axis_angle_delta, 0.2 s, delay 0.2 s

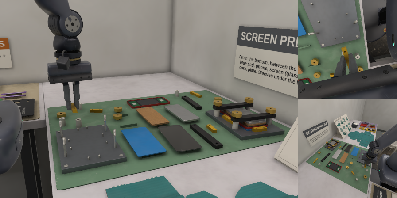R 309 101 70, 0 1 -100, -100 -4 -1, 11. Base. Camera 236 -635 320, 37 88 -31, 92 -38 1

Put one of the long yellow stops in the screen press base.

position: -2.0 -10.0 1.7; rotation: -0.31 0.06 -0.95 2.4; gripper: 0.8
base: 0.0 0.0 0.0
